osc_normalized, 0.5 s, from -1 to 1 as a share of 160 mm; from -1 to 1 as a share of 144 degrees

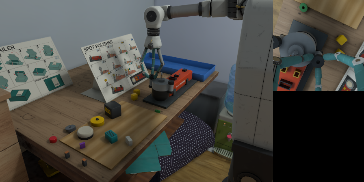R 552 -429 875, 0 0 -100, 100 -8 0, 26, tips 0 -20 200, 16 9 200, -17 10 200. Base. Camera -3 468 1297, 53 -73 -44, -81 -59 0

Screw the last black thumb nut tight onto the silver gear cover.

[0.003, 0.002, 0.000, 0.000, 0.001, -0.361, 0.91, 0.000, 0.056, -0.025, -0.085, -0.045, -0.036, 0.076, -0.049, -0.037, 0.000, 0.000, 0.000]
